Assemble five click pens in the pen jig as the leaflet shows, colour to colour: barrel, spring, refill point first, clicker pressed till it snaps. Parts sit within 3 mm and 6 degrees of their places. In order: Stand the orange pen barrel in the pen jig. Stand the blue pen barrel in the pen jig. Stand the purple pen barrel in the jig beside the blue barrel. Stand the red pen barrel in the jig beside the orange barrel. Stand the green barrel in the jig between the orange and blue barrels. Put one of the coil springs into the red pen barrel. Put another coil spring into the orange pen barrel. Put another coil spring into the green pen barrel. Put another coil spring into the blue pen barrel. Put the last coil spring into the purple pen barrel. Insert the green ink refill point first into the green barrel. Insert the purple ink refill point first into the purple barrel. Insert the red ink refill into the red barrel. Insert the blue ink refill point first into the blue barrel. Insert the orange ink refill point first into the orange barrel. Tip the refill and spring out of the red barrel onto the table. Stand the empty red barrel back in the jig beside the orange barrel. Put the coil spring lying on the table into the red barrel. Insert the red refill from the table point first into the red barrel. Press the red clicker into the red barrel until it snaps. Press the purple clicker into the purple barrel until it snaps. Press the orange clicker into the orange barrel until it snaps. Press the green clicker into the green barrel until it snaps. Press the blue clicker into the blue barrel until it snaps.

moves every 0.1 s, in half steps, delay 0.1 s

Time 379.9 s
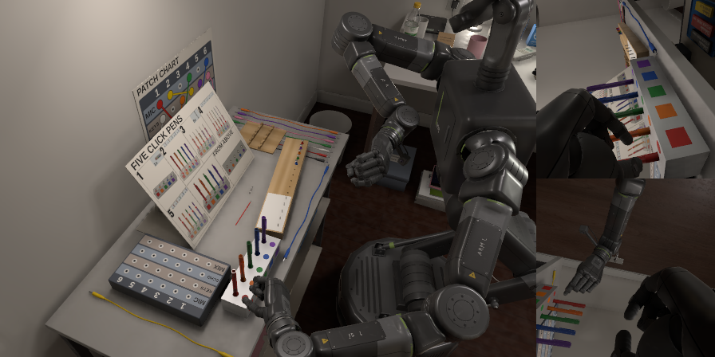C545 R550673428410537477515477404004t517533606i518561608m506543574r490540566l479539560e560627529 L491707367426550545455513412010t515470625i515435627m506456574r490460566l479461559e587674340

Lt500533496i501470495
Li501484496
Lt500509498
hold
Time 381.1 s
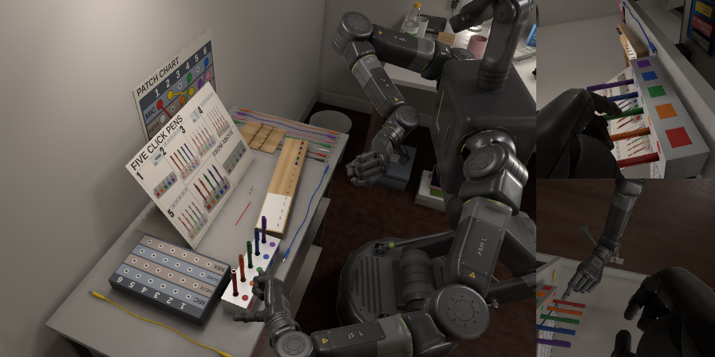C545 R550673428410537477515477404004t517533606i518561608m506543574r490540566l479539560e560626529 L491707367426550546455513412071t515512623i515395624m506456574r490460566l479461559e587674341

R501442504e518452515 Lt500489493i500512488
R502448502 Lt500489486i501512484
R502462502 Lt501490484i502510488
R502478502 Lt501490489i502510495
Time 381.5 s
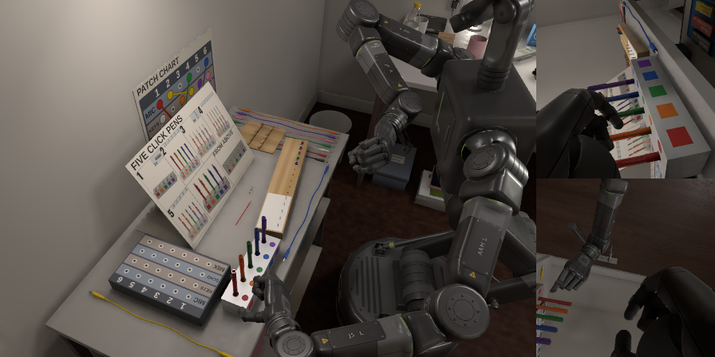C545 R550662428410537476516477404004t517533606i518561608m506543574r490540566l479539560e563618532 L491707367426550546455513412038t515491618i515420613m506456574r490460566l479461559e587674341

Lt501488495i501510499
Lt501490498i501512500
Lt501490499i500505500
R502498502 Lt501493500i501505500
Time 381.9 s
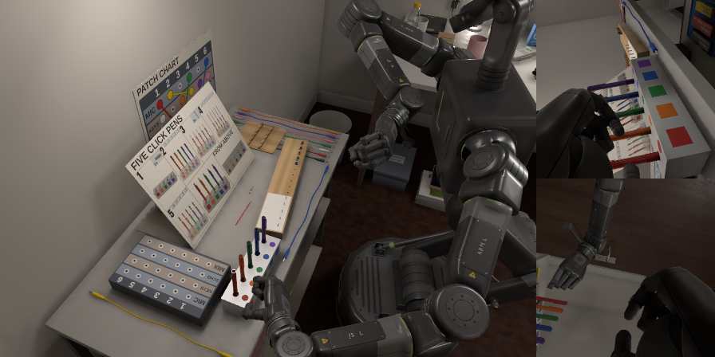C545 R549659428410537476516477404004t517533606i518561608m506543574r490540566l479539560e564616532 L491707367426550546455513412020t516479607i517431608m506456574r490460566l479461559e587674341

hold
Lt500499500i500501499
Lt500502499i501504499m500500498r500500498l500500499
Lt500501500i500501500m499500500r500500499l500500501
